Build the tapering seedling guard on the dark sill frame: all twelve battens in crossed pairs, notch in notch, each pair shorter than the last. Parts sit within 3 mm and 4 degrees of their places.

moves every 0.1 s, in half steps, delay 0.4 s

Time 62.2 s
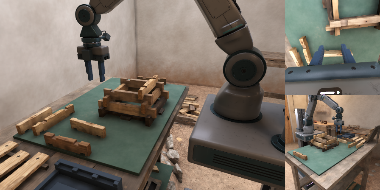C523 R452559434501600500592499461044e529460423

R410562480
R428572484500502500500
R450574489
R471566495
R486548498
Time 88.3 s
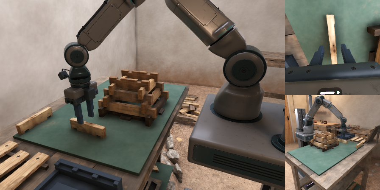C523 R448586406500600500546500589044e514474427

R499522498500500500460
R500512500500500500460
R500504500500500500464
hold
hold
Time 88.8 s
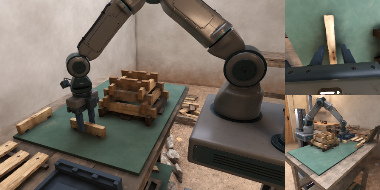C523 R448595407500600500546500589044e510478427

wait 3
R501498502
R501482502
R500462503500502500500
R503436503500504500500
R504416505500508500500
R508400514500520500500e551452500
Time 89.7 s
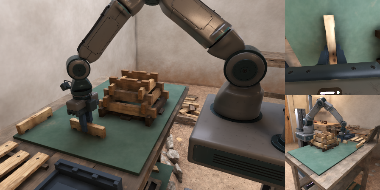C523 R448597407500600500545500589017e509479427

R516394526500536500500e558448499
R525400537499550498500
R532410546500556497500
R538424560502560499500
R544434567500562500500
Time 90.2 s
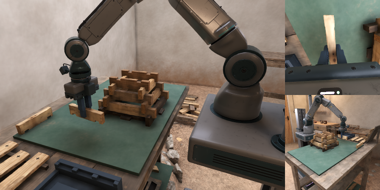C523 R449579408499600500552500585017e518470427

R550448575500562500500
R552460581500562497500
R555474587500562497500
R556484588500562500500
R557492590500560500500
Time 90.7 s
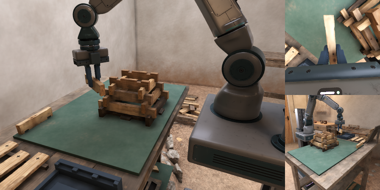C523 R458557421499600500587501550017e535457425

R555498587502558499500
R549508576502552499500
R539514561500544500500
R527518540500528500500
R515520521502516499500e500504516
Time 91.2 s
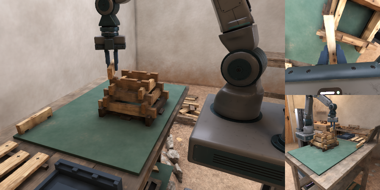C523 R471551441499600500600501501017e547451424

R505514509e499504511
R503506503
hold
hold
R500504500498500501500
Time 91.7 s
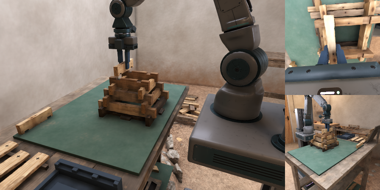C523 R481554457500600500593500463017e550451426

R500510500
R500518500
R500524500
R500524500
R500518500
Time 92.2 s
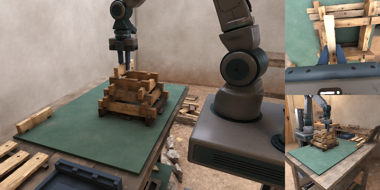C523 R481555457500600500593500463017e550451427

hold
R500502500
hold
hold
R500502500500500500527
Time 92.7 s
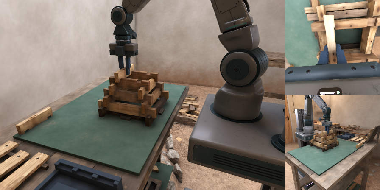C523 R481560457500600500593500463017e548452429

hold
hold
hold
R500490500
R500474500
R496460498
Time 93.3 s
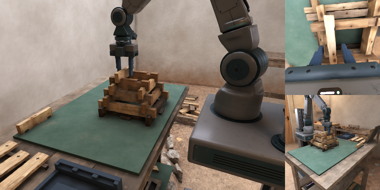C523 R481561457499600500593500463044e548452429

R488454494
R469458487501498502500
R441466478
R418476468501500504500
R405488461501500504500
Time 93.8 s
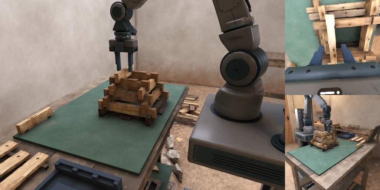C523 R481555457499600500593501462044e549451427

R401494459501500504500
R398500459501498504500
R398504459501498504500
R399508458502500506500
R399510458e430548500
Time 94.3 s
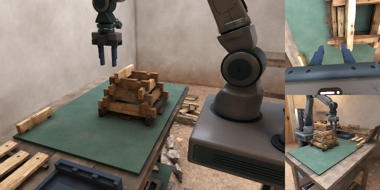C523 R463548450497600501593503463044e543454427

R398514459504500505500e426554498
R399520461502498506500
R402524461
R405532461501500504500
R406540463502500506500
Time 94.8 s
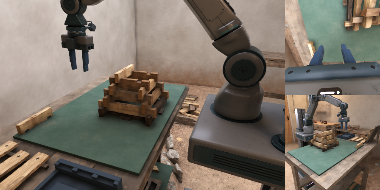C523 R436550439493600502593507464044e525464427

R410550465
R417560467501498504500
R426574472501498504500
R441584478
R459582484503500503500
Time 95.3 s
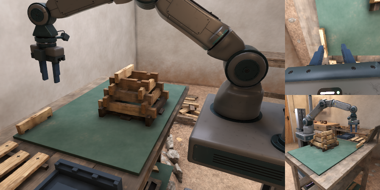C523 R411558429489599504593511465044e505483423

R474574490
R486560496
R494546499
R497530500
hold
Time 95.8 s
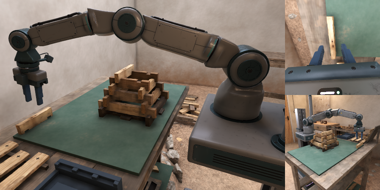C523 R395577423488599505593513466044e490508416

hold
hold
hold
R501514502500500503500
R501528502
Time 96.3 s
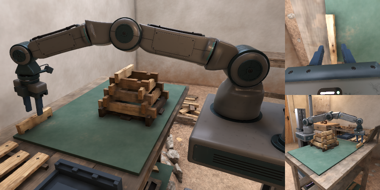C523 R393586422487599505593514466044e488515415

R500540500501500502500
R499542498501500502500
R500534500
R501522502
hold
R500504500
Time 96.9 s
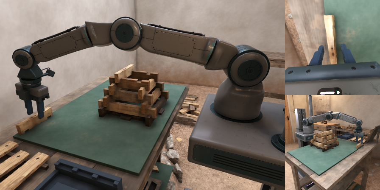C523 R393591423486599505593515466044e488516416

hold
R500500500500500500460
R500498500500500500460
R500498500500500500463
hold
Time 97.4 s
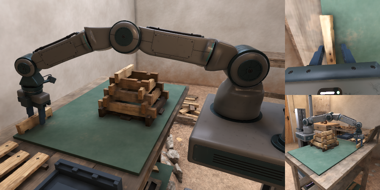C523 R393596422485599506593516466044e487518416

R500490500
R500472500
R503448500
R507426502
R517410505e520438512
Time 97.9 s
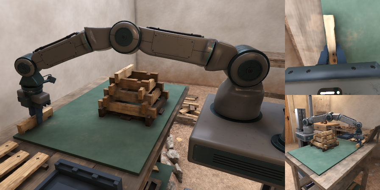C523 R393596422485599506593516466017e487518416

R531398506499500498500
R546398512
R560404513497500497500
R573416518499500496500
R583426520499500496500
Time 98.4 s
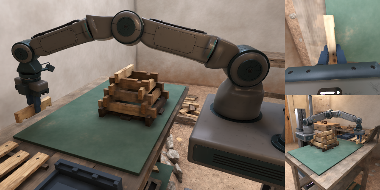C523 R394584423485599506593516466017e490509416

R593438523499502496500
R598446523498502494500
R603456525
R605464525498500494500
R608472526498500494500
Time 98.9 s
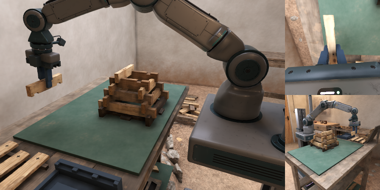C523 R411559427487599505593514465017e504482421

R608478526498500494500
R609482527498500494500e584450502
R611486526
R611490529498502494500
R611494526498502494500
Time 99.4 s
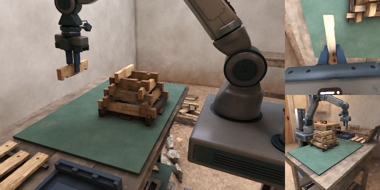C523 R438548433491600503593510464017e526462423

R611498529
R611500529499500496500
R609504527498500494500
R608512526498502494500
R597522525498502494500
